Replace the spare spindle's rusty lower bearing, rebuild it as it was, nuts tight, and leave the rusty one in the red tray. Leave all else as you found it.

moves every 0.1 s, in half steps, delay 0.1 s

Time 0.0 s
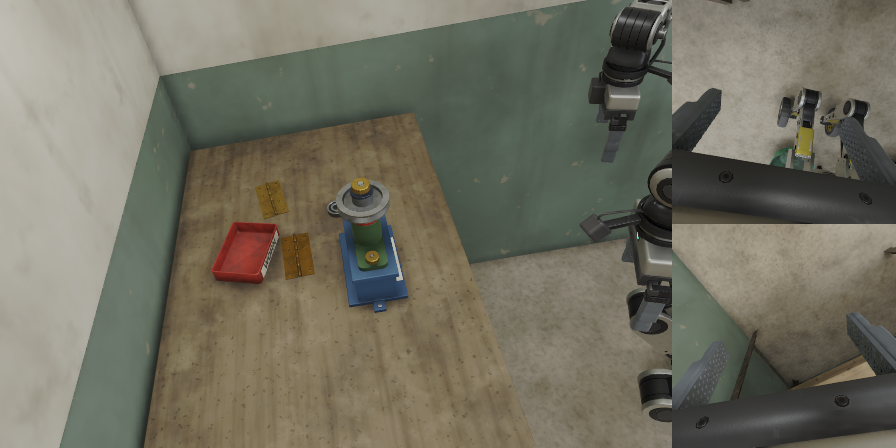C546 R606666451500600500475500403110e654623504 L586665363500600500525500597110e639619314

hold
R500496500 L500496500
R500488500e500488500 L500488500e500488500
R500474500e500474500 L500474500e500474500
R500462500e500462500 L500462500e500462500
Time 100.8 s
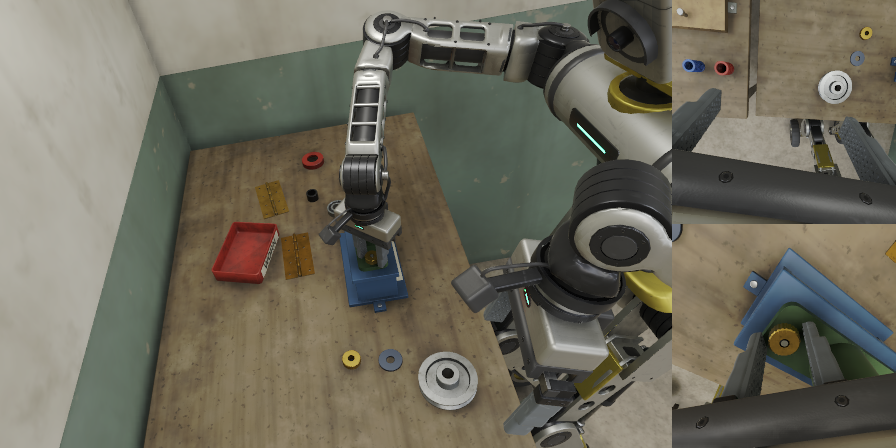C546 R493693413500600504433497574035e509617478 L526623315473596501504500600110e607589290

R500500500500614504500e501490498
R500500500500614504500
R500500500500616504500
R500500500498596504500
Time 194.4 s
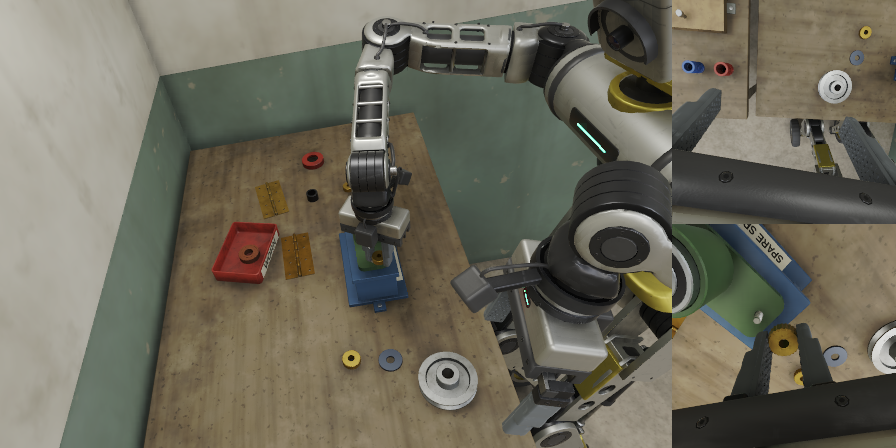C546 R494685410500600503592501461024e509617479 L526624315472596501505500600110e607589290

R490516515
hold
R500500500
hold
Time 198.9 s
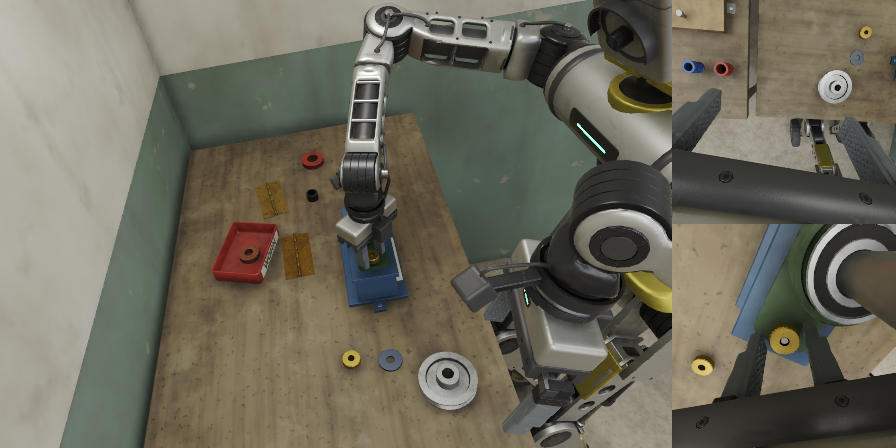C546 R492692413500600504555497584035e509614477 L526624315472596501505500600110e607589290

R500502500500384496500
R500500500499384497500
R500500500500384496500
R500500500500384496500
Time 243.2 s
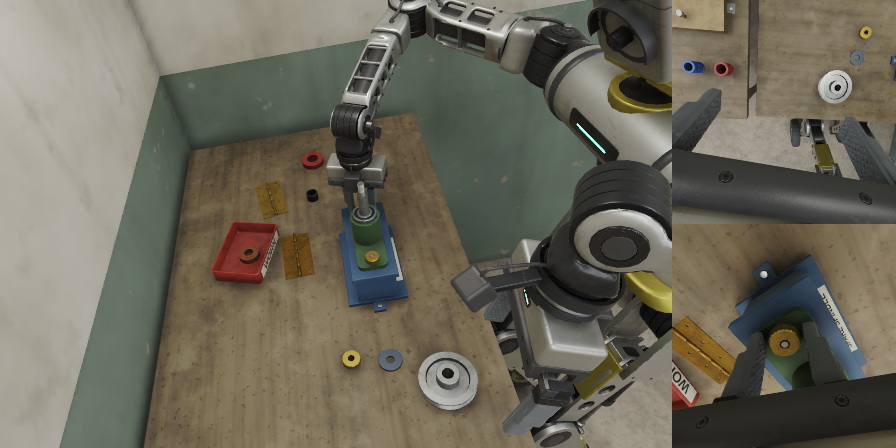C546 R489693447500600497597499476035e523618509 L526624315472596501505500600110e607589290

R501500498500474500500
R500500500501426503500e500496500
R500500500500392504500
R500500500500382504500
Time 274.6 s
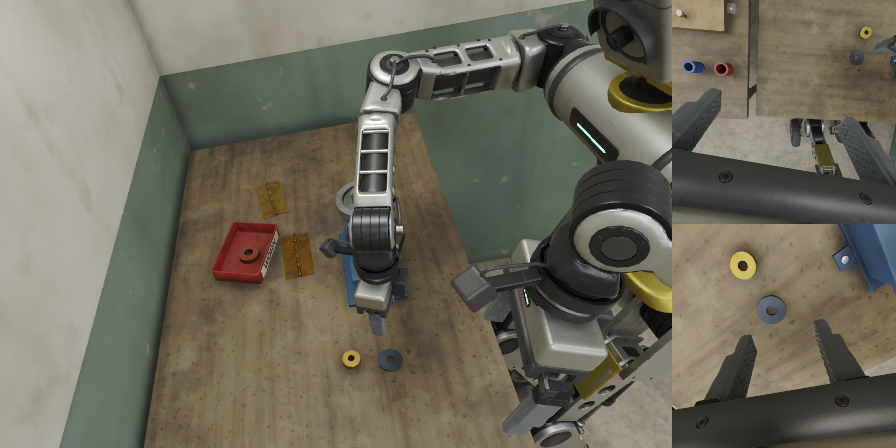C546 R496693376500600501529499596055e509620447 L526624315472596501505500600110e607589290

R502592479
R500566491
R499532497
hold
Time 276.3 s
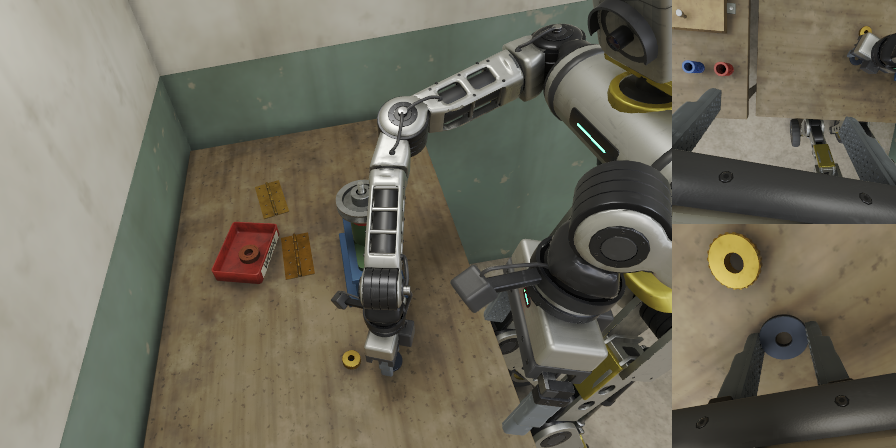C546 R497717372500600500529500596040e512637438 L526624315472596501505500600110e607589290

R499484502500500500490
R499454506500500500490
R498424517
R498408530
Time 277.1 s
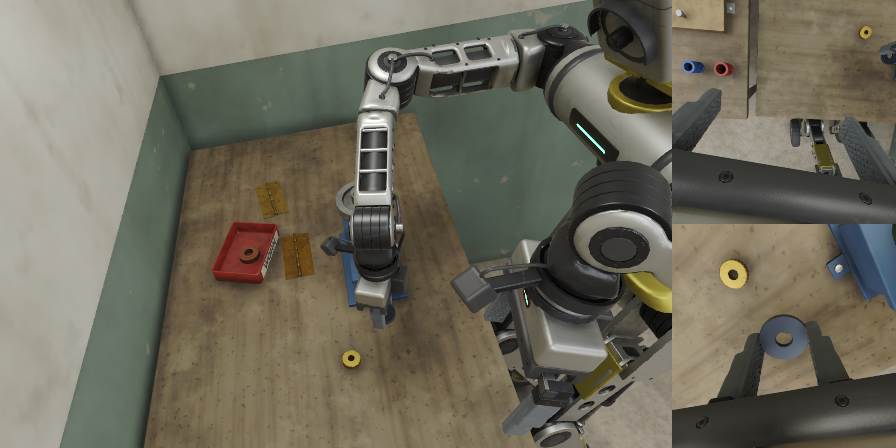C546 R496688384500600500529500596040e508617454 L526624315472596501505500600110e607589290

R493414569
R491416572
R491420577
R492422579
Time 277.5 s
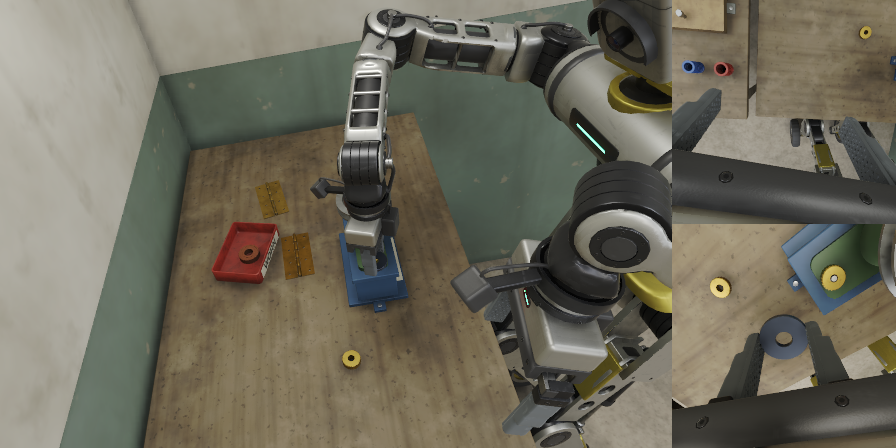C546 R494670400500600500529500596040e509608470 L526624315472596501505500600110e607589290

R493426582
R491430586
R490440587
R492452588
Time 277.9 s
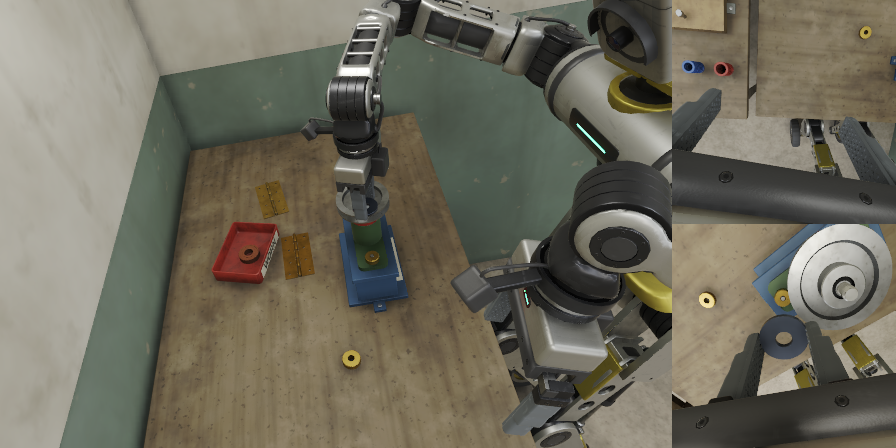C546 R492655418500600500529500596040e515603487 L526624315472596501505500600110e607589290

R492480575
R495512549
R496526525
R500516509500500500500
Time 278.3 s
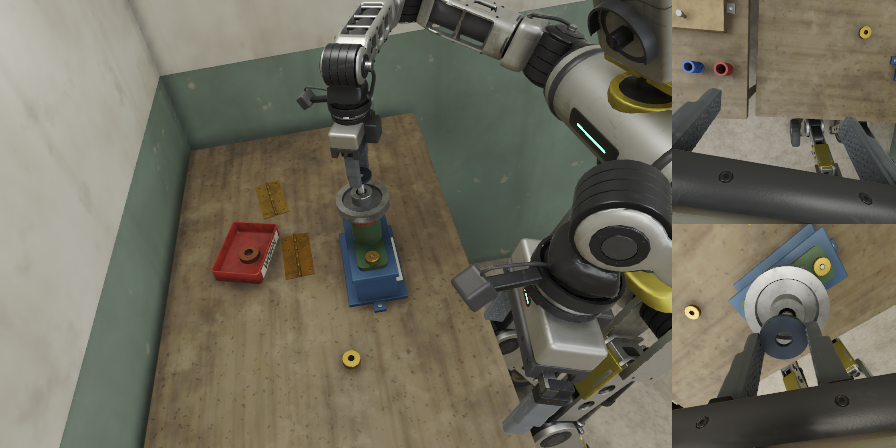C546 R491655429500600500529500596040e518604496 L526624315473596501505500600110e607589290

hold
hold
R498500499
R498504499
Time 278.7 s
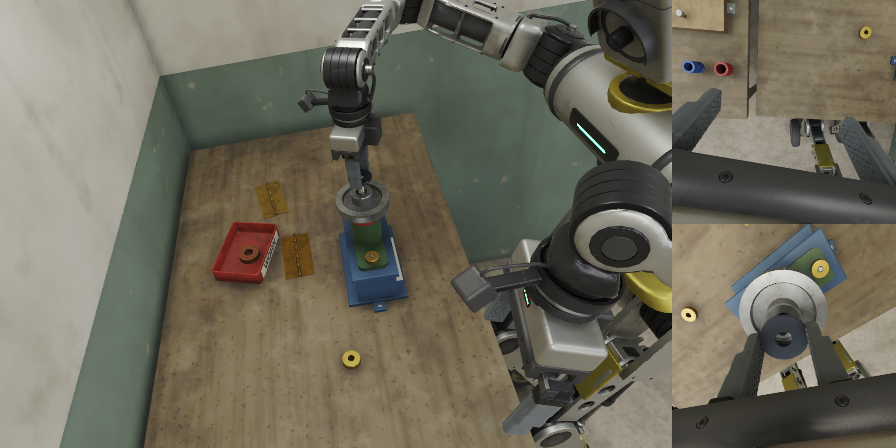C546 R491656430500600500529500596040e518605497 L526624315472596501505500600110e607589290

R500510500
R500518500
R500528500
R500532500e499506502
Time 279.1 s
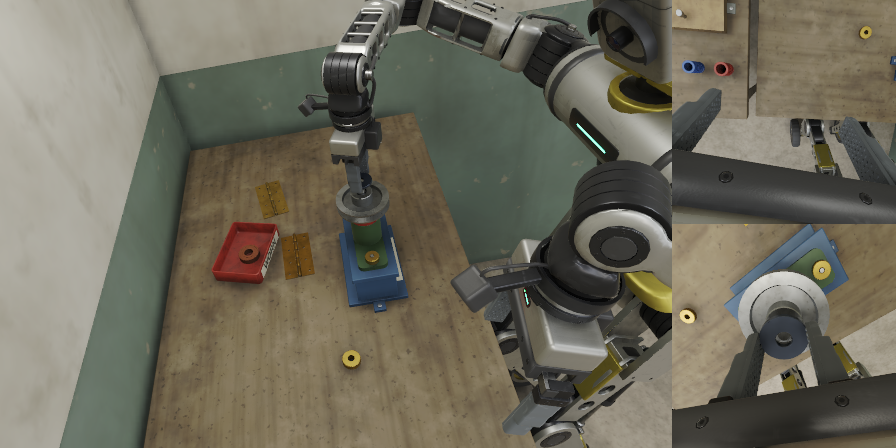C546 R491660430500600500529500596040e518606497 L526624315472596501505500600110e607589290

R500530500
R500518500
R500510500
hold
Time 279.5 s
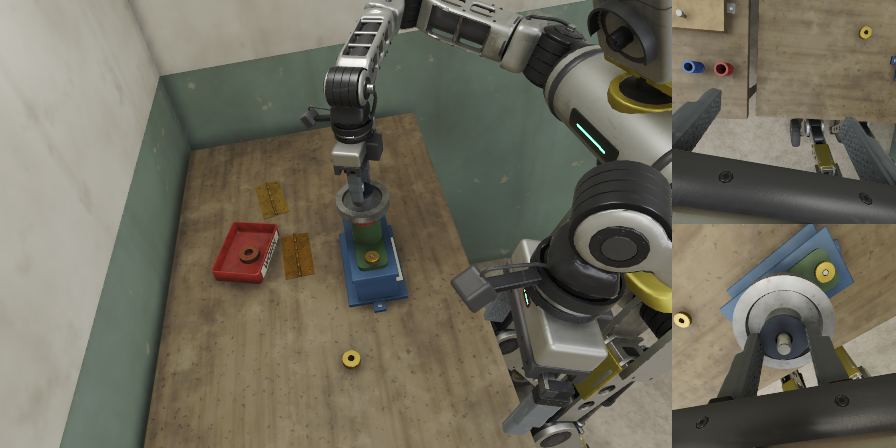C546 R491664430500600500529500596040e518607497 L526623315472596501505500600110e607589290

hold
R500502500500500500514
hold
hold
hold
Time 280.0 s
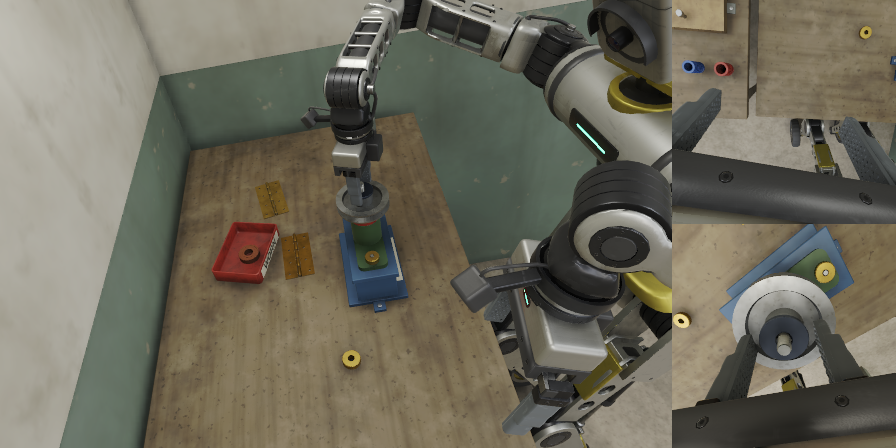C546 R491664430500600500529500596054e517607497 L526624315472596501505500600110e607589290

R500496500
R499472497500498500500
R496448491500490500500
R493448469500476500500
R489468447500462500497
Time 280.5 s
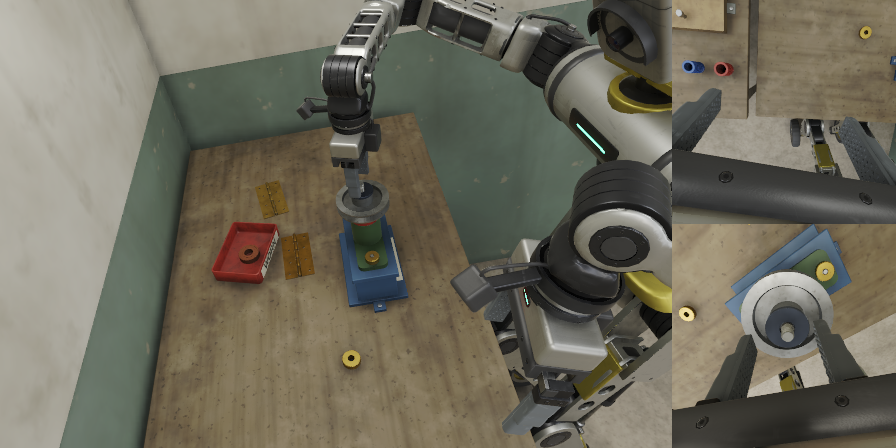C546 R490656427500600500521500598054e517604494 L526623315472596501505500600110e607589290

R484500424500444500500
R481528411500428500500
R481550407500414500500
R481560411499408502500
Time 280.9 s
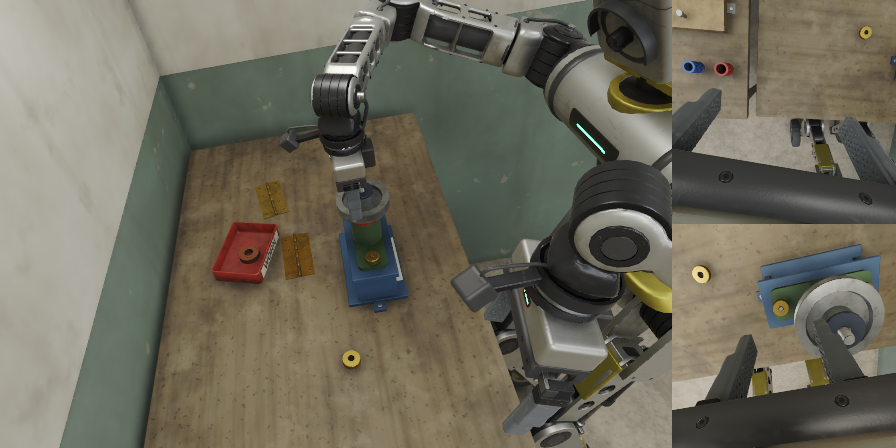C546 R486660409500600501471499596051e511607477 L526624315473596501505500600110e607589290

R483568416497404501500
R483572421497402501496e486538423
R484578424499402502500
R484580428499404502500
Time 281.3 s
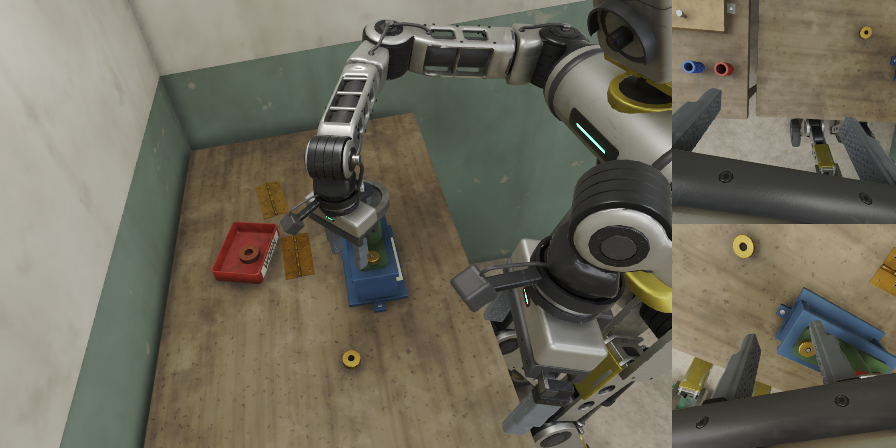C546 R483675392500600500416500554047e508616460 L526623315472596501505500600110e607589290

R484584431500410500500
R484588435499416502497
R487594443499424502500
R488594451499434502500
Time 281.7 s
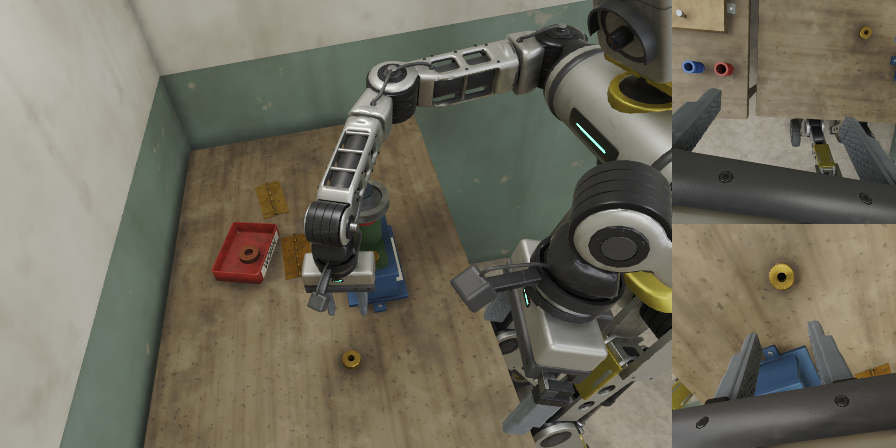C546 R480693378501600501400501495044e509628443 L526624315472596501505500600110e607589290

R492590464499460502500
R495578479499484502500
R495548493
R496516498
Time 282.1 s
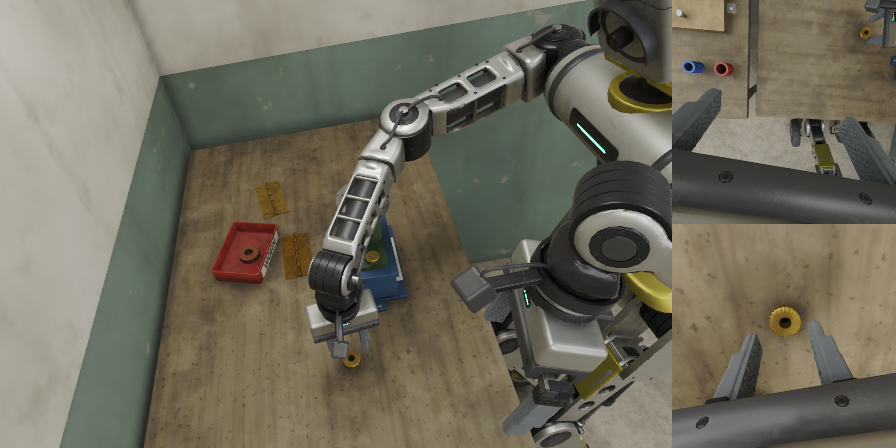C546 R480708373500600500403500476044e513636435 L526624315473596501505500600110e607589290

hold
hold
hold
hold
R500524500
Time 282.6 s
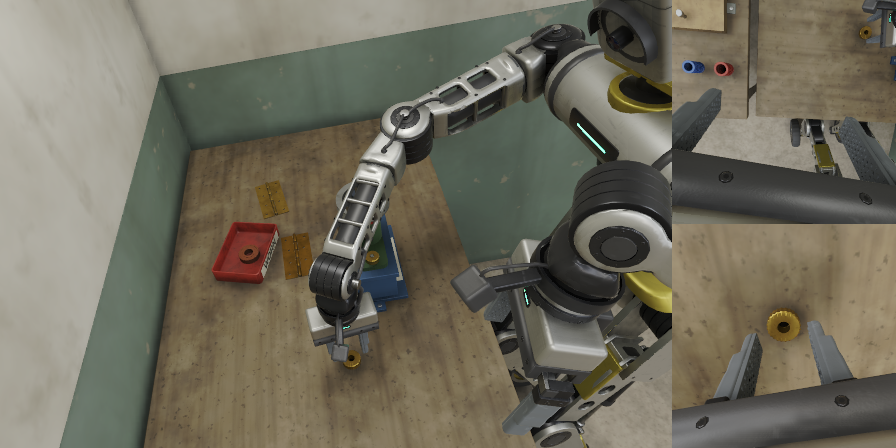C546 R479709373500600500403500476044e513637435 L526624315472596501505500600110e607589290

R500546500
R502544501
R502524501
R500510500
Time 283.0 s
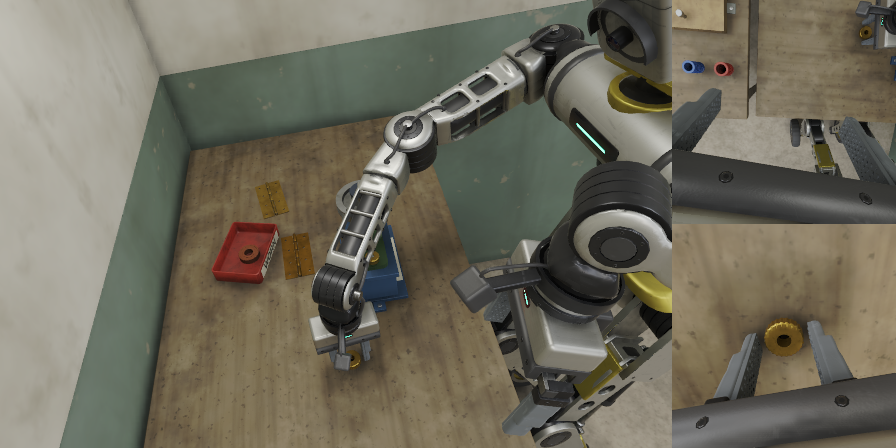C546 R479717373500600500403500476044e515642433 L526624315473596501505500600110e607589290

R500504500500500500460
R500502500500500500460
R500500500500500500460
hold
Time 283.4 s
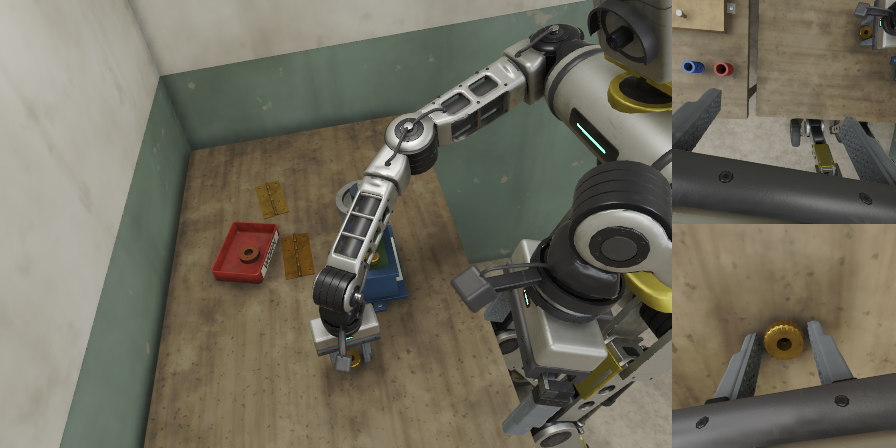C546 R479717373500600500403500476044e515642433 L526624315472596501505500600110e607589290

hold
R500500500500500500490
R500494500500498500490
R501472503500492500490
R500442509500480500500
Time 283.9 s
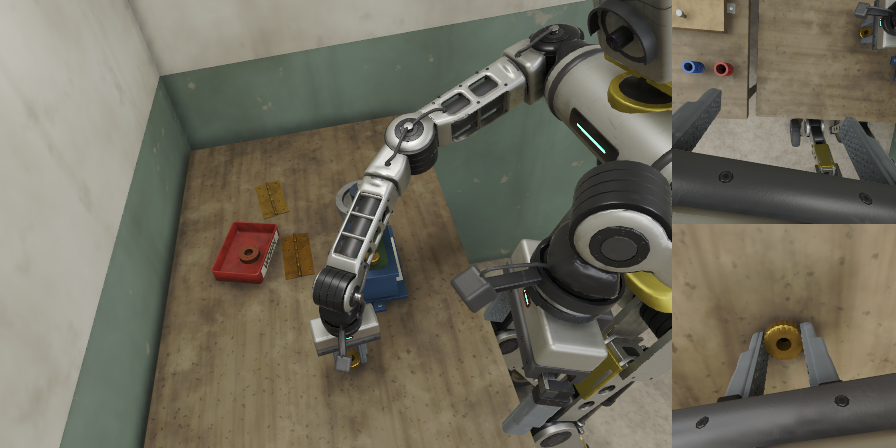C546 R479716373500600500403500475031e514641434 L526624315473596501505500600110e607589290

R504418522500458500500
R507406533501436498500
R511406544501418498500
R511410553501408498500
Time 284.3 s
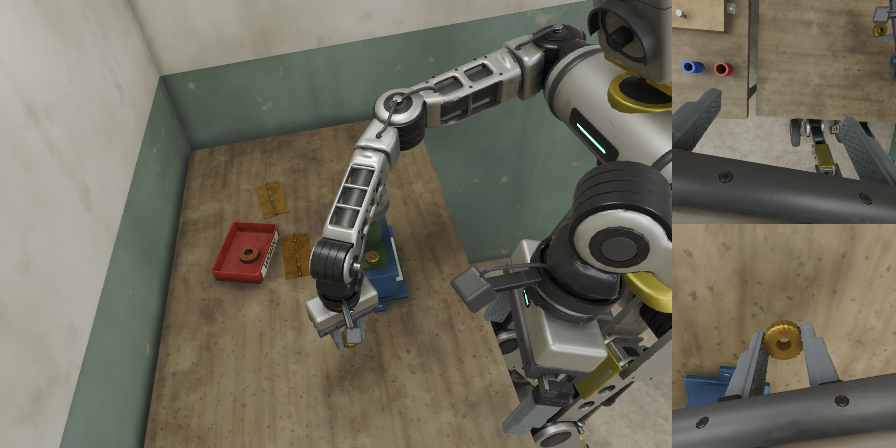C546 R480699378500600500418500443031e509630445 L526624315472596501505500600110e607589290

R513414561500402500500
R513416566500398500500
R516420569501394498500
R516424572501394498500
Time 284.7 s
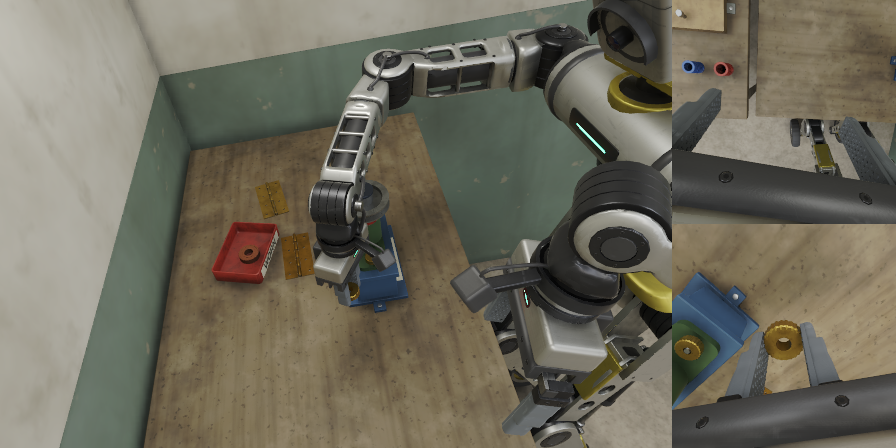C546 R483681391499600500477499403031e507620462 L526624315472596501505500600110e607589290

R515428575501396498500
R515430580501400498500
R518434582501406498500e518468577
R517436584502414501500e523472577
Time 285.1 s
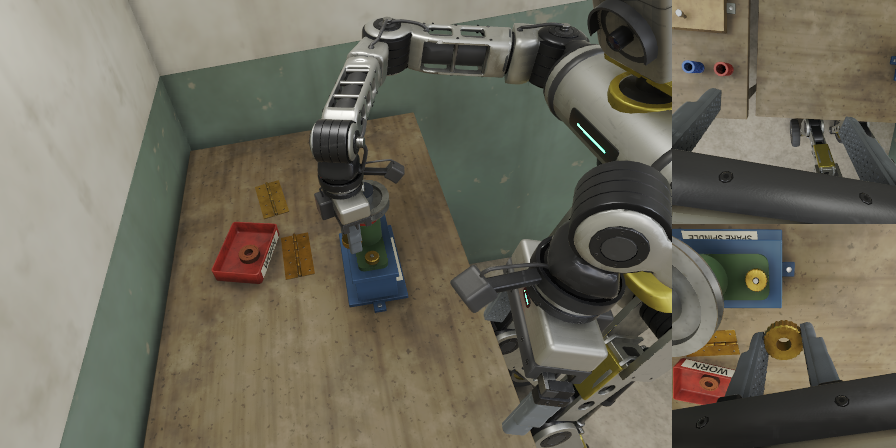C546 R486666408500600499549500413031e509614478 L526624315473596501505500600110e607589290

R518444586502428501500
R517454584501444498500
R514480568501468498500
R509502548
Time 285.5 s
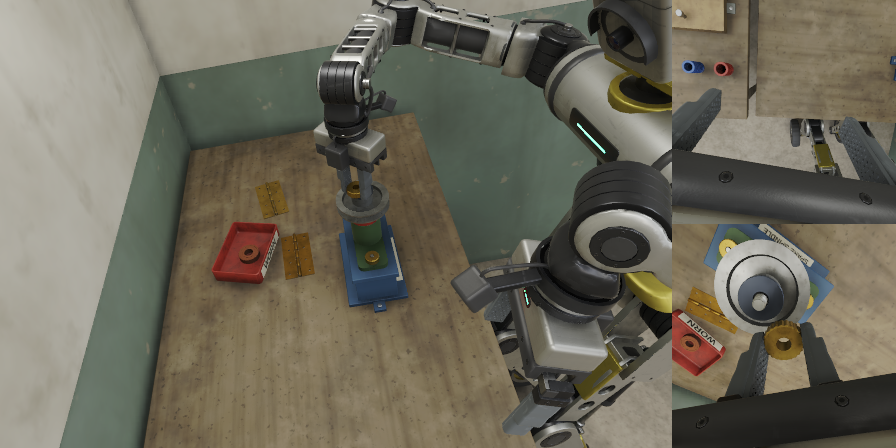C546 R490655423500600500582500443031e513612491 L526624315472596501505500600110e607589290

R505510525
hold
hold
hold
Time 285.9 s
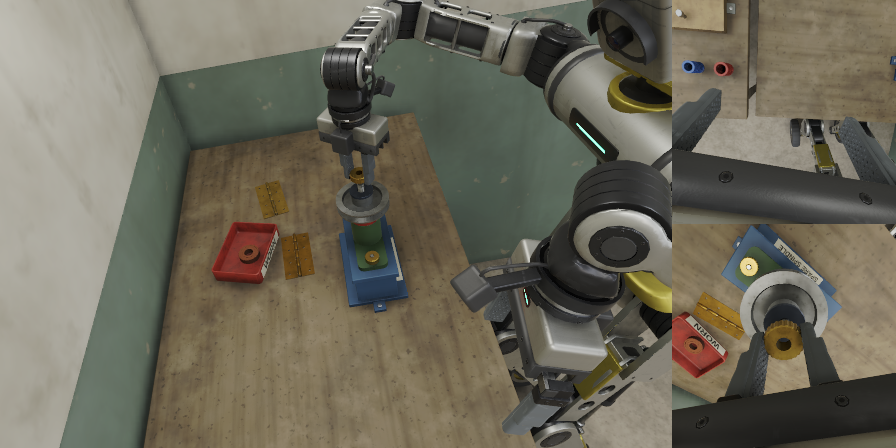C546 R491656430500600500585500447031e516613496 L526624315472596501505500600110e607589290

R500506500
R500512500
R500524500
R500530500500508500500
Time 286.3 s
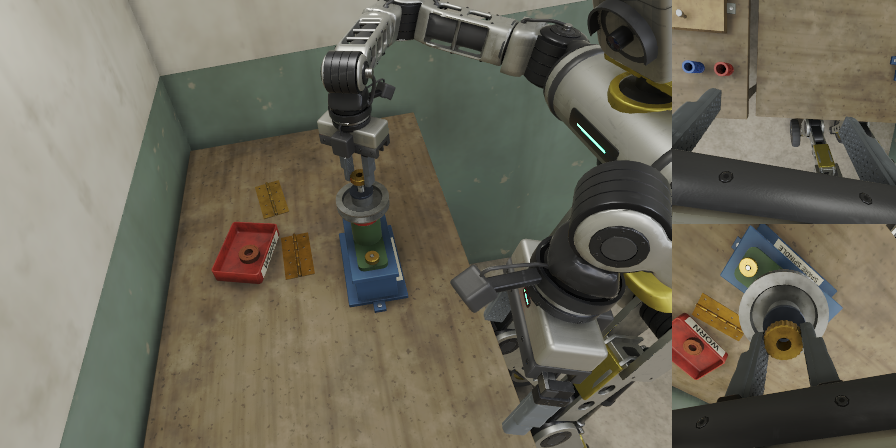C546 R491658430500600500585500447031e516613496 L526624315472596501505500600110e607589290

R500522500500550500500
R500506500500594500500e502492501
R500502500500616500500
R500502500500622500500
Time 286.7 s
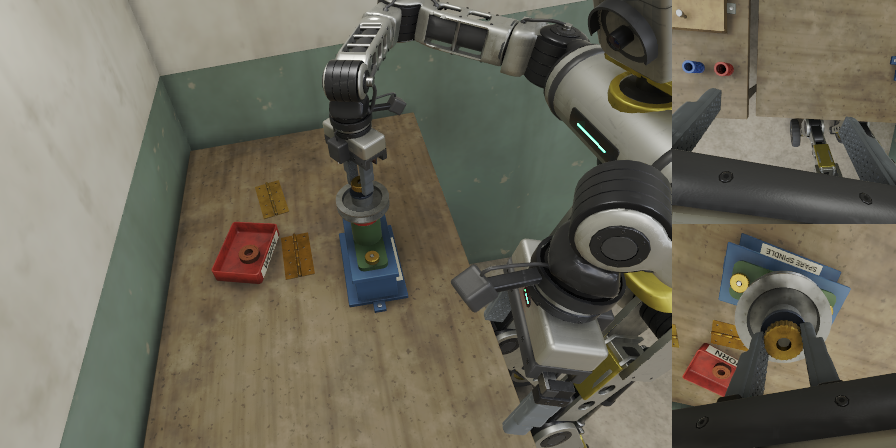C546 R491661430500600500543500410031e516614497 L526623315472596501505500600110e607589290

R500502500500622500500
R500502500500622500500e503488499
R500502500500622500500
R500502500500622500500
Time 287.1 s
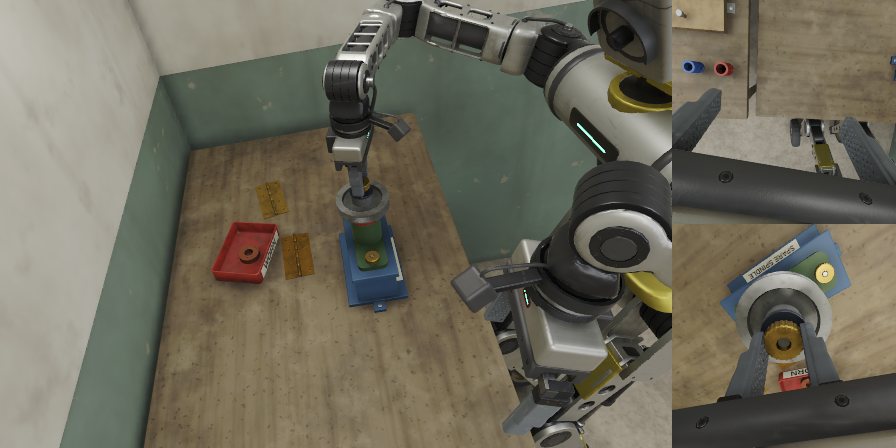C546 R491661430500600500457500410031e516612497 L526624315473596501505500600110e607589290

R500502500500622500500
R500502500500622500500e503486499
R500502500500622500500
R498502499500622500500
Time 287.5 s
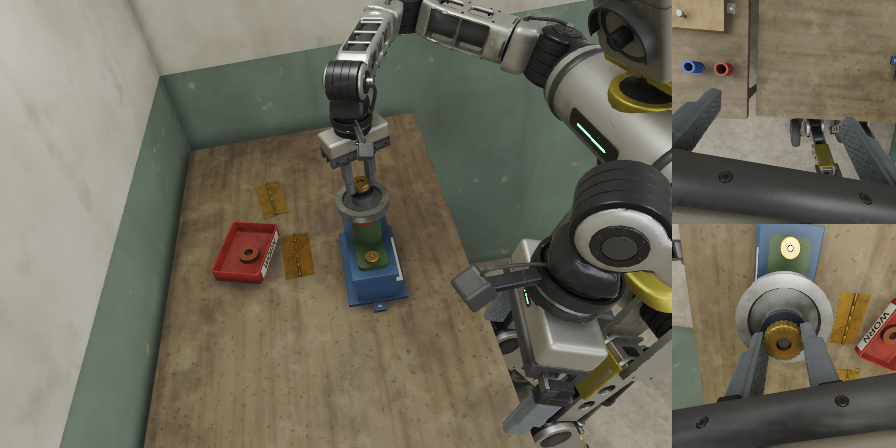C546 R491661430500600500403500476031e517609497 L526623315472596501505500600110e607589290

R498502499500622500500
R498502499500624500500e504484500
R498502499500624500500
R498502499500622500500
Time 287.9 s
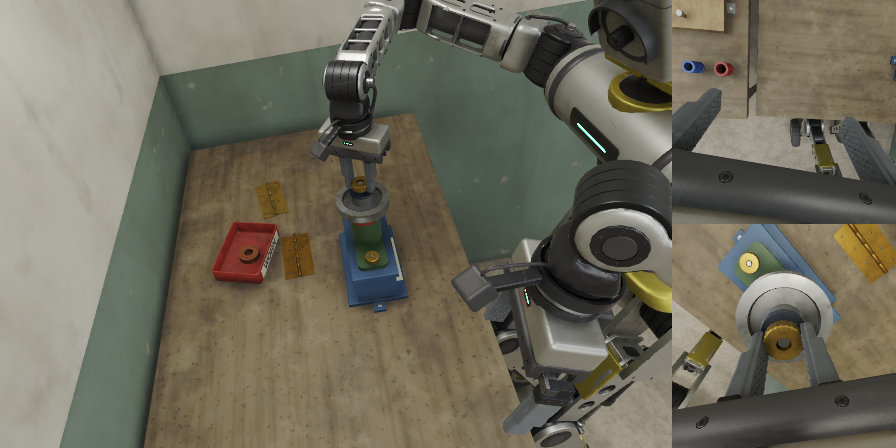C546 R491661430500600500415500552031e517608497 L526623315472596501505500600110e607589290

R498502499500622500500
R498502499500622500500
R498502499500622500500e505482498
R498502499500622500500
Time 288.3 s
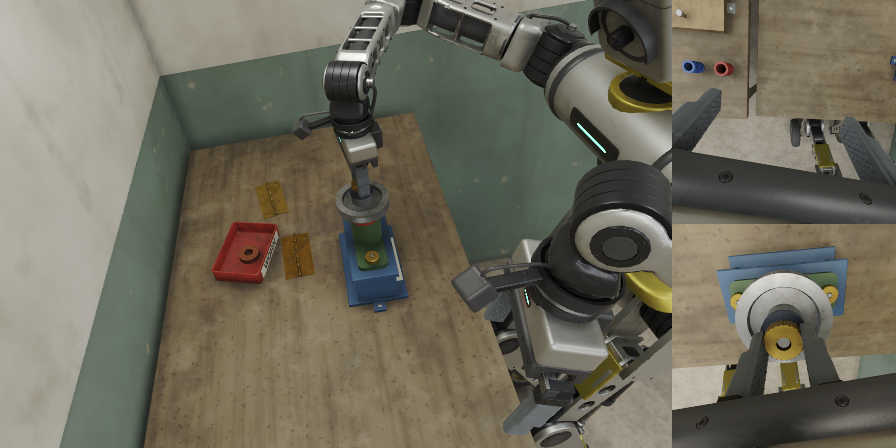C546 R491661430500600500497500600031e518604496 L526624315472596501505500600110e607589290

R497502501500622500500
R499502502500622500500
R499498502500622500500
R499494502500622500500e506480497
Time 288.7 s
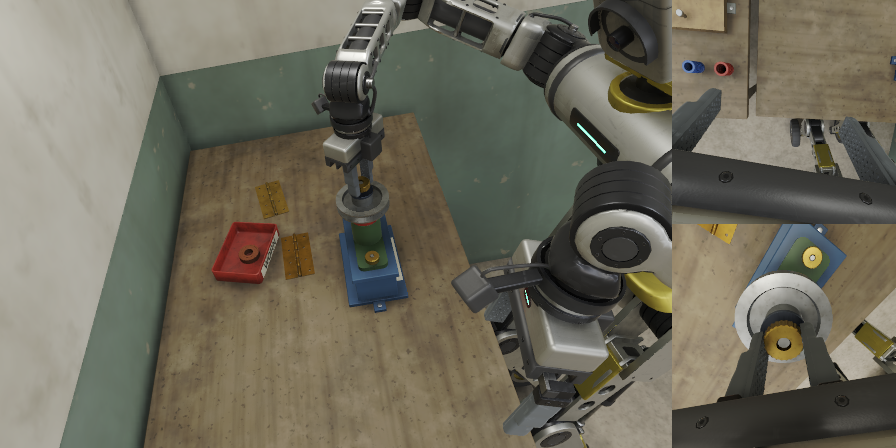C546 R491661430500600500576500565031e519602496 L526624315472596501505500600110e607589290

R499492502500622500500
R500492500500614500500
R500492500500574500500
hold
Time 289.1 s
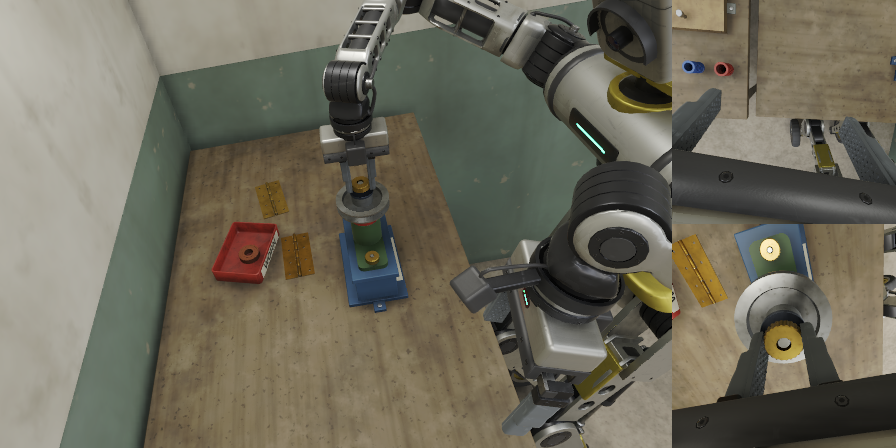C546 R491661429500600500600500499031e520599495 L526624315473596501505500600110e607589290

R499492502500506500500
hold
hold
R499492502500498500513
